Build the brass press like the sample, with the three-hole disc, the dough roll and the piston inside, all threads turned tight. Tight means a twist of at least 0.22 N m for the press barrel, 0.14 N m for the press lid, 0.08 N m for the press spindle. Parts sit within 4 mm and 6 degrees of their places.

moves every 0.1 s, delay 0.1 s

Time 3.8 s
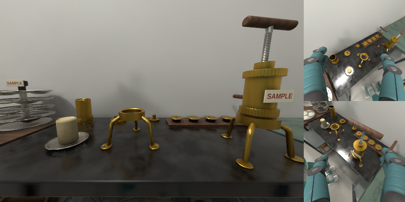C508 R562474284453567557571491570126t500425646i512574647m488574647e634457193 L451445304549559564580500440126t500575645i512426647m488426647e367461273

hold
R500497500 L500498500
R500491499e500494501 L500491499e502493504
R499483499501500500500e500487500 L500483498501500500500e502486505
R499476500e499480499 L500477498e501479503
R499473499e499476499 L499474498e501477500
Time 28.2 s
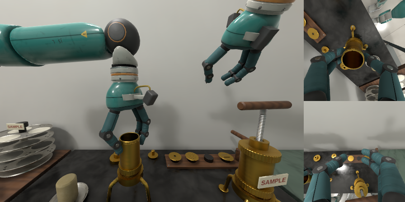C508 R548492326499571570600500501034t500474645i512525647m488525647e604433239 L484534311502600502430503429042t500528645i512469647m488469647e409479304

L500501498499474500500t500504500i500498500m500498500
L500501499499454499500t500505500i500497500m500498500
L499500500499446499500t500507500i500495499m500497499e500498500
L499500500499444500500i500495499m500497499
L501500500499444499500i500498500m500499500
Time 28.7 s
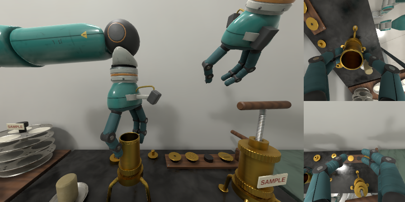C508 R548492326499571570600500501034t500474645i512525647m488525647e604433239 L484534311502600501465502406053t500534645i512464647m488464647e409479304

L501500501500444499500i500501500
L501500501499444499500t500501501m500501500
L500500500499444499500i500501500
L500500500499443499500
L500500501499443499500
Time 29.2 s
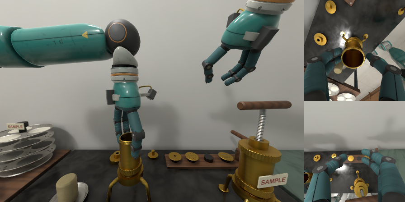C508 R548492326499571570600500501034t500474645i512525647m488525647e604433239 L484534311502600502564500423057t500538646i512463646m488463647e410480304

L500500501499444500500
L500500501499444500500
L500499501499444499500
L500500500499443499500
L500500500499443499500
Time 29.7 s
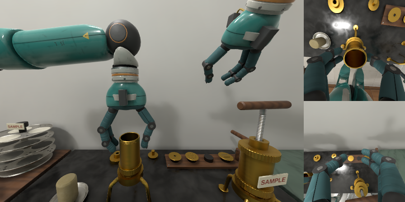C508 R548492326499571570600500501034t500474645i512525647m488525647e604433239 L484534311501600502598498517057t500538646i512463646m488463647e410481304

L500500500499444499500e500498500
L500500500499444500500
L499500500499443500500
L499500500500445499500t500496500i500504500m500504500
L499500500500450499500t500495500i500505500m500505500
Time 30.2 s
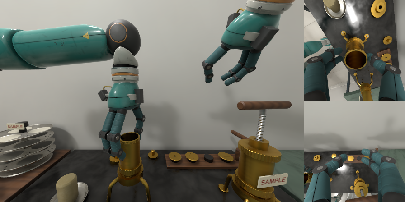C508 R548492326499571570600500501034t500474645i512525647m488525647e604433239 L484534311501600501543498590057t500538646i512463646m488463647e410482304

L500500500499458499500t500495500i500505500m500505500
L500500500499474500500t500499500i500505500m500505500
Li500505500m500505500
Li500505500m500505500
Li500505500m500501500
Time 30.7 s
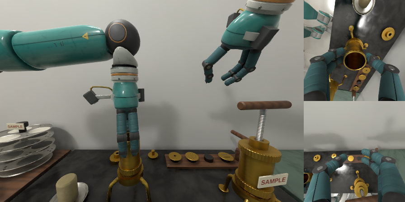C508 R548492326499571570600500501034t500474645i512525647m488525647e604433239 L484534311501600502473499596047t500534646i512470647m488470647e410482304

L500500500500502500500i500505500
L500500500500515500500i500505500
L500500500501530500500t500494499i500503499m500505499
L500500501501542500500t500484496i500510497m500512497
L501500500501550501500t500475492i500516495m500518495
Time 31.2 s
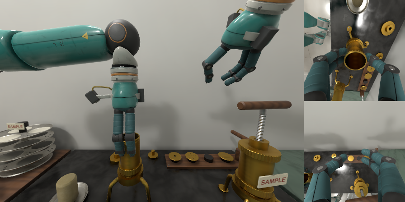C508 R548492326499571570600500501034t500474645i512525647m488525647e604433239 L484534311501600502488499599045t500535646i512474647m488471647e410482304

L502500499501554501500t500473491i500518494m500519494
L502500499500555501500i500518494m500519494
L502499498500556500500
L502499497501556500500
L502500496501555500500
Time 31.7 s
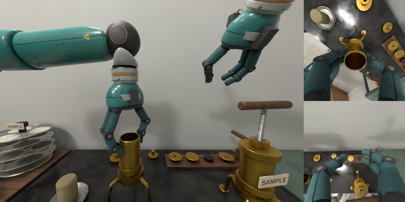C508 R548492326499571570600500501034t500474645i512525647m488525647e604433239 L484534312501600502580498560041t500532645i512476646m488473646e410482304

L502500495501555501500
L502500494501556501500e501495501
L501500494500556501500
L500500493500556501500
L499500493500556501500
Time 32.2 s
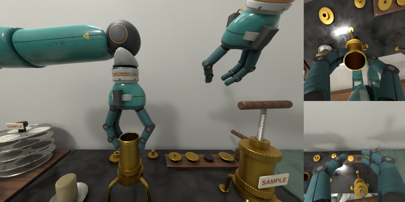C508 R548492326499571570600500501034t500474645i512525647m488525647e604433239 L484534312501600503593500463041t500532645i512475646m488473646e410480304

L498500493500556501500
L497500494500555502500
L497500494500555502500t500476493i500521493m500522494
L496500495500555502500
L495500496501555501500
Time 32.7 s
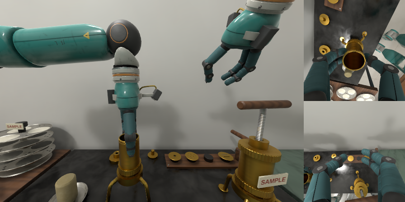C508 R548492326499571570600500501034t500474645i512525647m488525647e603433239 L485534312502600502516502401040t500530645i512474647m488471647e410480304

L495500497501555501500
L495500497501554502500e498495499
L495500498501554502500t500484495i500518495m500519495
L496500499501551502500t500495499i500506499m500507499
L496500499500540501500t500501500i500499500m500499500
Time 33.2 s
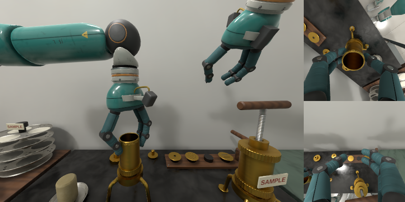C508 R548492326499571570600500501034t500474645i512525647m488525647e603433239 L485534311502600502431503427040t500529645i512473647m488470647e409479304

L497500499500508501500t500502500i500498500m500498500
L498500500500475500500t500503500i500498500m500498500
L499500500499456500500t500505500i500497500m500498500
L499500500499448499500t500506500i500492499m500496499
L499500501499445499500i500493499
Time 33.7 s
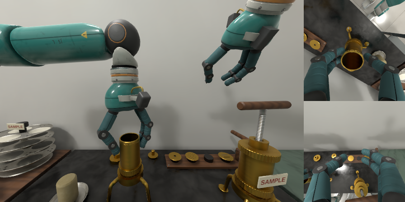C508 R548492326499571570600500501034t500474645i512525647m488525647e604433239 L484534311501600502425502434049t500533645i512468647m488465647e410479304

L499500501499445499500
L500500500499447499500t500501501i500499500m500500499
L501500500499447500500i500501500m500501500
L501500500499447500500e502498501
L501500500499447499500
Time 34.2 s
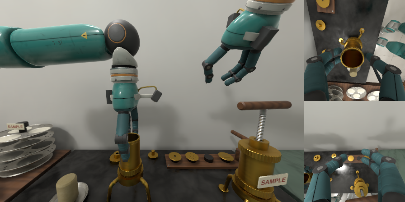C508 R548492326499571570600500501034t500474645i512525647m488525647e604433239 L484534311501600502516501401058t500537646i512462647m488463646e410480304

L500500500500447499500i500501500
L500500501500447499500
L500500501499447499500
L500500500499447499500
L500500500499446499500
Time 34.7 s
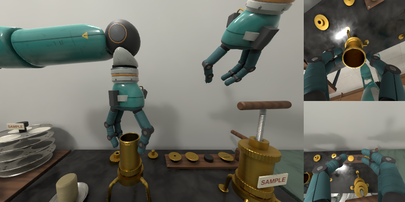C508 R548492326499571570600500501034t500474645i512525647m488525647e604433239 L484534311502600502591499460057t500537646i512463647m488463647e410481304

L500500501499446499500
L500500501499447499500
L500500500499447499500
L500500500499447499500
L499500500499448500500t500495500i500504500m500504500
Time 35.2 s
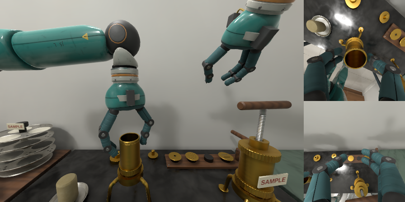C508 R548492326499571570600500501034t500474645i512525647m488525647e604433239 L484534311502600502583497555057t500537646i512463647m488463647e410482304

L499500500499452500500i500505500m500505500
L500500500499460499500t500495500i500505500m500505500
L499500500499476499500t500500499i500505500m500505500
L499500500500491500500i500505500m500505500
Li500505500m500505500
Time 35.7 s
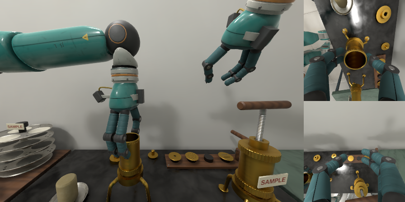C508 R548492326499571570600500501034t500474645i512525647m488525647e604433239 L484534311502600502522498598049t500534646i512468647m488469647e410483304

Li500505500m500505500
L500500500500502500500i500505500m500505500
L500500500500514500500i500505500m500500499e500496500
L501500500500529500500i500501500m500501500
L501500500501542501500t500490499i500506498m500507498
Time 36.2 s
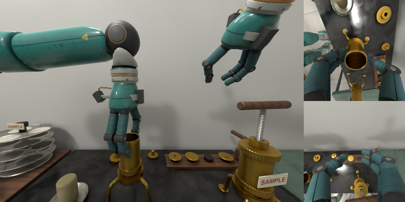C508 R548492326499571570600500501034t500474645i512525647m488525647e604433239 L484535311501600502529498596045t500536645i512474647m488473647e410482304

L501500500501550501500t500481496i500514495m500515496
L501500500501555501500t500474492i500520493m500519494
L501500499501556500500
L501500499501556500500t500475492i500521493m500520494
L501500498501556501500
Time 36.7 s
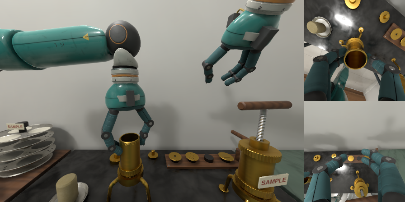C508 R548492326499571570600500501034t500474645i512525647m488525647e604433239 L484535312501600502593498536041t500533645i512475647m488475646e410482304

L501500497501555501500
L501500497500556501500
L501500496500557501500
L501500496500556501500e500495500
L500500495501556501500
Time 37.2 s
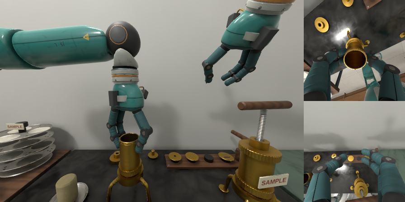C508 R548492326499571570600500501034t500474645i512525647m488525647e604433239 L484535312501600502579500438041t500532645i512474647m488474646e410481304

L500500495501556501500
L499500495500556501500t500477493i500524492
L499500495500555501500
L498500495500548501500
L498500496500538501500t500479494i500525491m500523492
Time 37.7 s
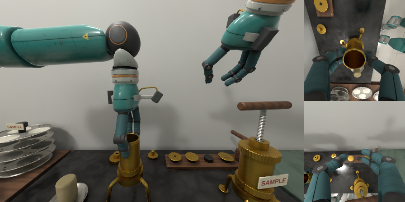C508 R548493326499571570600500501034t500474645i512525647m488525647e603433238 L484535312502600502487503401041t500531644i512473647m488473647e410480303

L498500496500529501500
L498500496500521501500
L498500496500513501500
hold
L498500496499502500500
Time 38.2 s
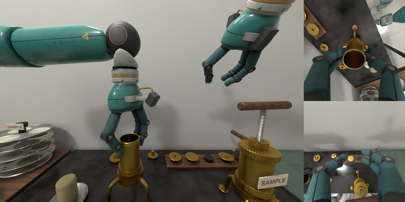C508 R548492326499571570600500501034t500474645i512525647m488525647e603433239 L484535312501600503443503418041t500530644i512472647m488473647e410479304

hold
Lt500483495i500521493m500519494
Lt500494499i500508498m500507498
L498499496t500501500i500499500m500499500
Lt500502500i500499500m500499500
L499497497t500504500i500499500m500498500
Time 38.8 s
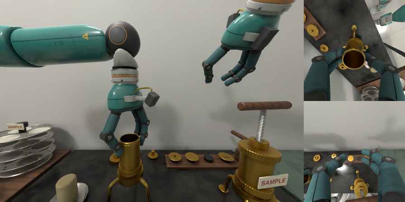C508 R548492326499571570600500501034t500474645i512525647m488525647e603433239 L484535312502600502442503418043t500531644i512471648m488471647e409479303

L499490497t500505500i500498499m500498499
L500482498t500505500i500496499m500496499
L498477500501498500500t500505501i500494499m500495499
L493477502501495499500t500503501m500495499
L482485506501488498500i500498500m500498500
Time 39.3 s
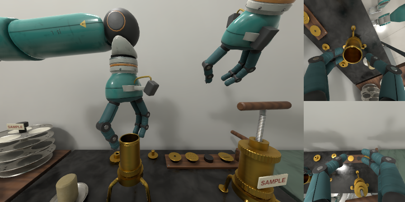C508 R548492326499571570600500501034t500474645i512525647m488525647e603433239 L484528311501600502442503418056t500537645i512463647m488464647e409476304

L469496509502481497500i500501499
L459507507503470494500m500501500
L454513501504460491500i500501500e444492465
L456517495503454488500m500501500
L461519489502453487500
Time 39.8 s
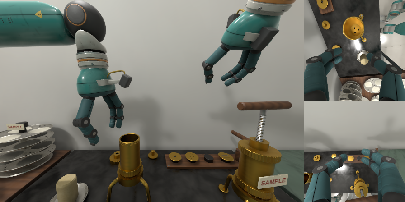C508 R548492326499571570600500501034t500474645i512525647m488525647e604433239 L469526314507599508476509403059t500539645i512463646m488462646e389472293

L464523483500454486500
L467527479499456485500
L476524482499468488500
L485520486499480492500
L491517490499487495500
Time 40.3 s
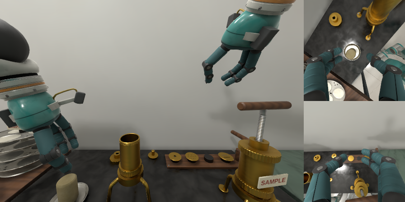C508 R548492326499571570600500501034t500474645i512525647m488525647e604433239 L448539306520595523561506421059t500539645i512462647m488462646e368465269

L493516492499490496500e492505490
L495516495499491496500e494512493
L497513496500494498500e496511497
Le498505499
hold
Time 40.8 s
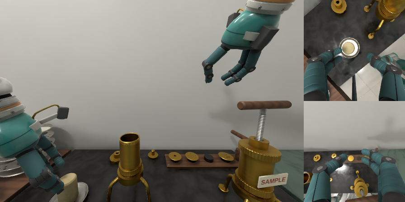C508 R548492326499571570600500501034t500474645i512525647m488525647e604433239 L445547302523594526575500434059t500539645i512462647m488462646e365467264

L501500501500500500500
hold
L500500500
hold
hold
hold
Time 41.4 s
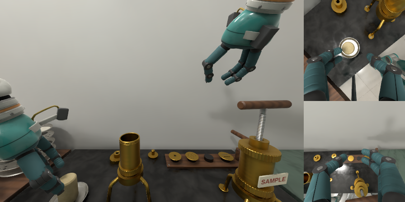C508 R548492326499571570600500501034t500474645i512525647m488525647e604433239 L445548302523594526575500434059t500539645i512462647m488462646e365467265

L497502507
L495505513
L496509513499500499500
L499513509t500496500i500504500m500504500
L501515506t500495500i500505500m500505500
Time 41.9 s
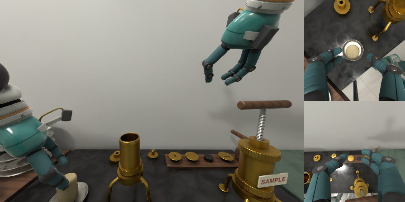C508 R548492326499571570600500501034t500474645i512525647m488525647e604433239 L443550306523594525575499434059t500538645i512462647m488462646e365469265

L502516504t500495500i500505500m500505500
L502514502t500495500i500505500m500505500
L501510501t500495500i500505500m500505500
L501506501t500495500i500505500m500505500
L501503501t500495500i500505500m500505500
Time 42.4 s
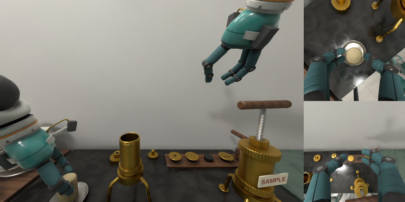C508 R548492326499571570600500501034t500474645i512525647m488525647e604433239 L444558308523594525575499434044t500531645i512470647m488470647e366476267

Lt500495500i500505500m500505500
L500501500t500495500i500505500m500505500
Lt500495500i500505500m500505500
Lt500501500i500502500m500500499
Lt500497499i500503499m500503499
Lt500494498i500504499m500504499
L500500500
Lt500496499i500502499m500503500
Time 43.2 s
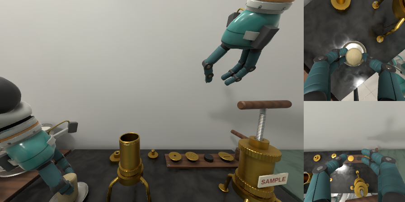C508 R548492326499571570600500501034t500474645i512525647m488525647e604433239 L444558308523594525575499434032t500525645i512476647m488475646e366477267

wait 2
L500490500
L501480500500501500500
L506468500500503501500
L512460500500506500500t500496499i500503499m500503499
L517454500500509500500i500504499m500504499
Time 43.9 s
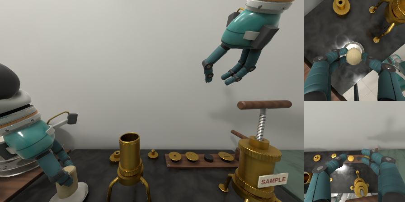C508 R548492326499571570600500501034t500474645i512525647m488525647e604433239 L445550308523594525574500432031t500525645i512476646m488476647e366472267

L520453500500511500500t500495499
L524454500501513500500
L527455501501514500500m500504499
L531458501501513500500e518506527
L535463500501512499500e525508532
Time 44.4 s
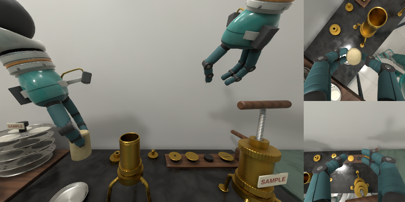C508 R548492326499571570600500501034t500474645i512525647m488525647e604433239 L457525308528594520558500418030t500524645i512477646m488476647e370468273

L537472500500510499500e530510535
L534483500500506500500
L526495500500504500500
L517502501
L508504500
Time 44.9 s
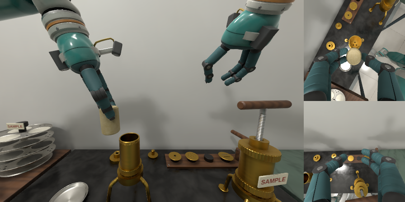C508 R548492326499571570600500501034t500474645i512525647m488525647e604433239 L475513308532593516544500410030t500524645i512477646m488476647e385473289

L502501500501500499500
hold
hold
hold
L506503504500500498500
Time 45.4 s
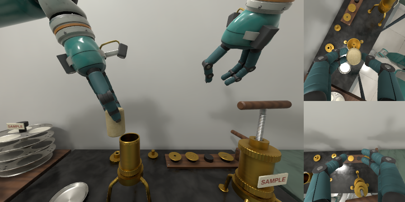C508 R548492326499571570600500501034t500474645i512525647m488525647e604433239 L477514308532593517544501410029t500523645i512477646m488476646e386474291

L512507507501500496500
L513510507501500496500
L510511506501500497500
L506514503
L502516500500500499500
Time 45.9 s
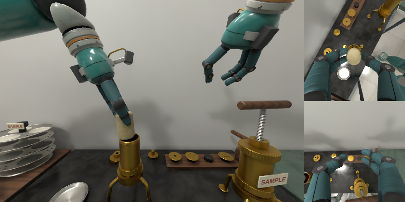C508 R548492326499571570600500501034t500474645i512525647m488525647e604433239 L482517311537591518544500410029t500523645i512477646m488477646e388478292

L500515500
L499512500
L500508499
hold
hold
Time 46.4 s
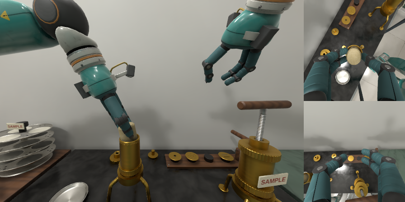C508 R548492326499571570600500501034t500474645i512525647m488525647e604433239 L483525311538591518544499410029t500523645i512477646m488477646e388482292

hold
Lt500498500i500502500m500502500
L500499500t500501500i500501500m500501500
Lt500502500i500498500m500498500
L500497500t500500499i500499500m500499500
